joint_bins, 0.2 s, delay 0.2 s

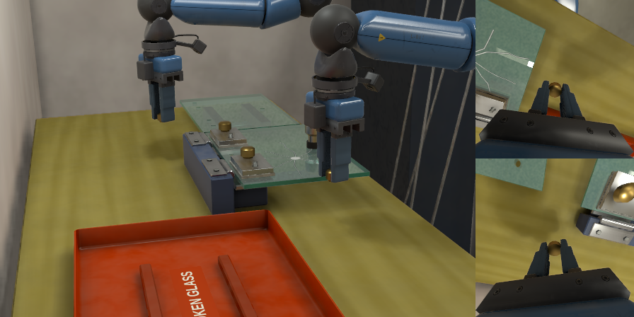R joints -2 22 74 0 -96 -23, 569 -200 97, 0 0 -100, -41 91 0, 25. L joints 2 -13 114 0 -101 11, 352 225 85, 0 0 -100, -23 97 0, 25. Torso joints 845. Base. Camera 739 1279 454, -20 -93 -30, -97 22 -3

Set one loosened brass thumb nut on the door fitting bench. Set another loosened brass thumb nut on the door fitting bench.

128 131 109 128 144 155 34 128 128 114 128 142 112 35 128 128 128 128
